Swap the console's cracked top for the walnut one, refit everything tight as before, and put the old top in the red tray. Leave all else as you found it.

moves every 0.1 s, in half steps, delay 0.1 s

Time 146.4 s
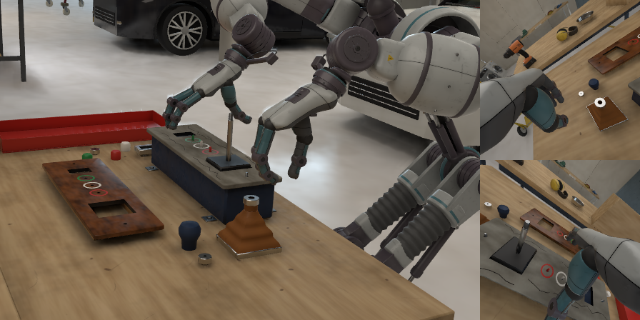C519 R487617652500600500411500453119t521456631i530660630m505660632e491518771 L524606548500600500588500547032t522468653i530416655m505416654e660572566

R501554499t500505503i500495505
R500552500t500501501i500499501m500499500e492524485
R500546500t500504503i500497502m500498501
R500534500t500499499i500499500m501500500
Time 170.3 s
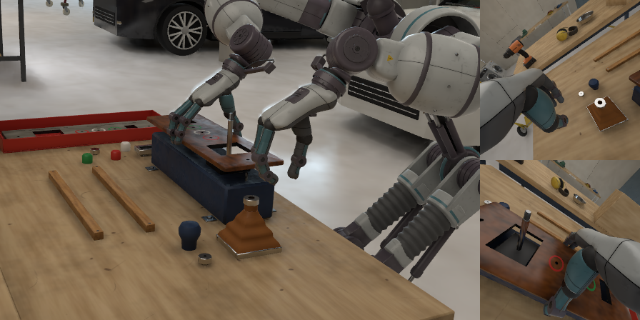C519 R487623652501600497411500454119t521479646i530643644m506643646e485531773 L524606548500600500588500547032t522468653i530416655m505416654e660571566

R501510499501500501500
R500512500501502501500
R500514500
R500516500
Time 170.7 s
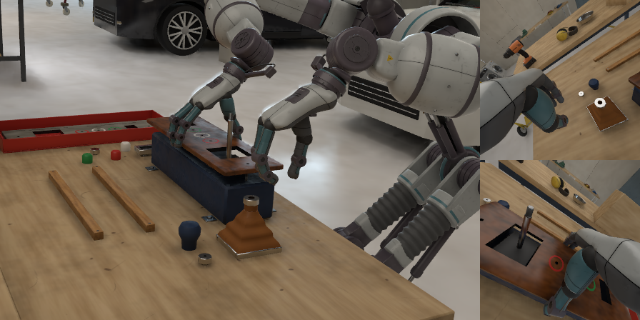C519 R487626652500600498411499454119t521479646i530643644m506643646e485532772 L524607548500600500588500547032t522468653i530416655m505416654e660571566

R500518500
R500518500t501538507i499476507
R500520500
R501518501
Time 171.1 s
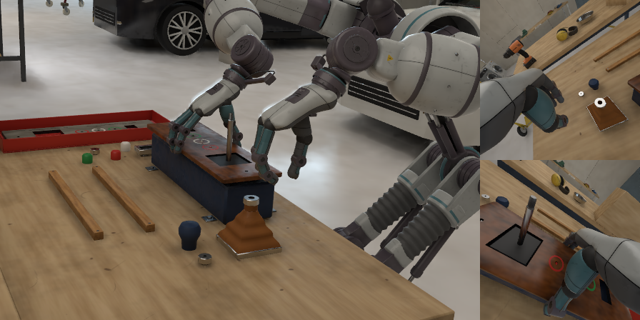C519 R487630652500600498411499454119t522479646i530643644m506643646e484535771 L524606548500600500588500547032t522468653i530416655m505416654e660571566

R501510501
hold
hold
Rt501530507i499482506m500488503
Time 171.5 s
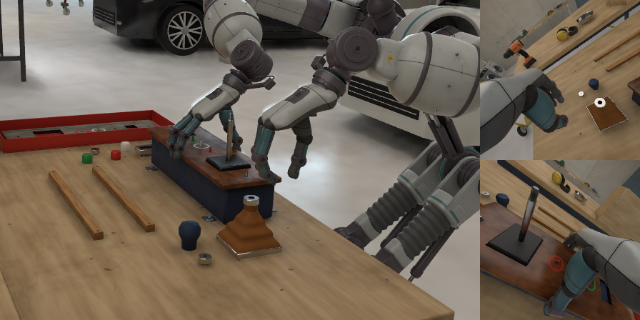C519 R487632652500600498411499454119t522477646i530644644m506644645e484536771 L524607548500600500588500547032t522468653i530416655m505416654e660571566

R500498500t500509503i500494502m500496501
Rt500499500i500501500m500500499
Rt498500499i500500499m500500499
Rt497500500i500500499m500501499
R501494501t500500499i500501499m500501499
R501476501t502498499i500503498m500503498
R500456500t501491495i500508494m500507494
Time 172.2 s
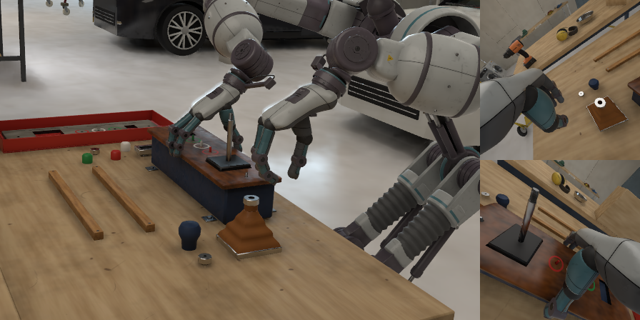C519 R487630652500600498411499454119t521476645i530646642m506647643e484535771 L524607548500600500588500547032t522468653i530416655m505416654e660572566

R500448500t499490495e510462509
R500454500t500492496i499504497m500503497
R500472500t500493496i499500500m500501500
Ri500499502
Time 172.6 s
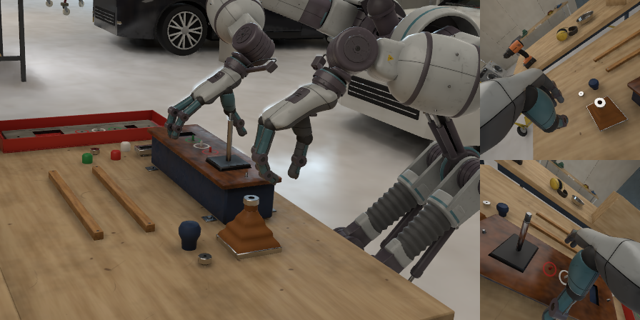C519 R487620652499600498411498454119t521465640i530653637m506652638e486529773 L524606548500600500588500547032t522468653i530416655m505416654e660572566

R497500500t500498498i500499501
hold
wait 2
Rt500501501i500499501
Rt500505505i500494506m499496503
